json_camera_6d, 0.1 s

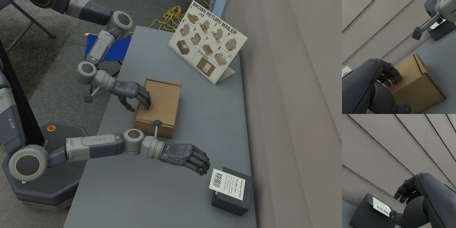R 100 168 825, 71 61 34, 63 -34 -70, 24, tips 15 27 124, 21 67 125, 4 66 125, -12 68 121, -27 69 109. L -125 -24 993, 39 63 67, -91 16 38, 50, tips 15 -15 124, 21 -79 125, 4 -80 125, -12 -80 122, -28 -82 109. Base. Camera 1663, 15 -61 -77
{"right": {"position": [0.100, 0.168, 0.825], "rotation": [0.308, -0.715, 0.628, 0.628, -0.343, -0.698], "gripper": 0.024, "thumb": [0.015, 0.027, 0.124], "index": [0.021, 0.067, 0.125], "middle": [0.004, 0.066, 0.125], "ring": [-0.012, 0.068, 0.121], "little": [-0.027, 0.069, 0.109]}, "left": {"position": [-0.125, -0.024, 0.993], "rotation": [-0.130, 0.764, -0.633, -0.910, 0.161, 0.382], "gripper": 0.050, "thumb": [0.015, -0.015, 0.124], "index": [0.021, -0.079, 0.125], "middle": [0.004, -0.080, 0.125], "ring": [-0.012, -0.080, 0.122], "little": [-0.028, -0.082, 0.109]}, "base": [0.000, 0.000, 0.000]}

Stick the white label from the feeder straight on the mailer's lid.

{"right": {"position": [0.104, 0.187, 0.842], "rotation": [0.307, -0.715, 0.628, 0.628, -0.344, -0.698], "gripper": 0.024, "thumb": [0.015, 0.028, 0.124], "index": [0.021, 0.067, 0.125], "middle": [0.004, 0.067, 0.125], "ring": [-0.013, 0.068, 0.122], "little": [-0.027, 0.069, 0.109]}, "left": {"position": [-0.125, -0.024, 0.993], "rotation": [-0.131, 0.763, -0.633, -0.910, 0.161, 0.382], "gripper": 0.050, "thumb": [0.015, -0.015, 0.124], "index": [0.021, -0.079, 0.125], "middle": [0.005, -0.079, 0.125], "ring": [-0.012, -0.080, 0.122], "little": [-0.028, -0.082, 0.109]}, "base": [0.000, 0.000, 0.000]}
